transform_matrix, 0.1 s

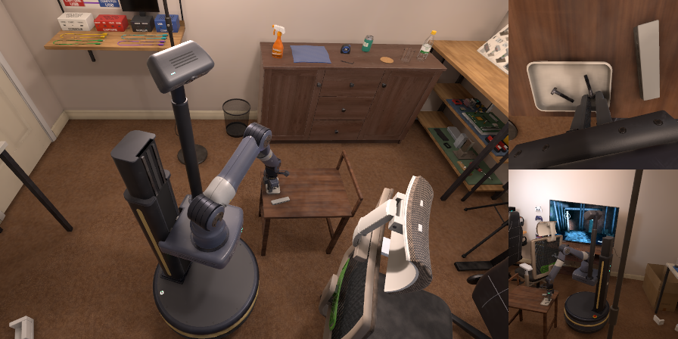R 223 476 517, 0 1 -100, 59 -81 -1, 11. Base. Camera 369 -525 1783, -16 65 -74, 96 27 4
matrix: 0.806 0.591 0.000 0.223 0.591 -0.806 0.010 0.476 0.006 -0.008 -1.000 0.517; gripper: 0.011
base: 0.000 0.000 0.000

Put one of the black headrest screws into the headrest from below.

matrix: 0.806 0.591 0.000 0.223 0.591 -0.806 0.010 0.476 0.005 -0.008 -1.000 0.525; gripper: 0.000
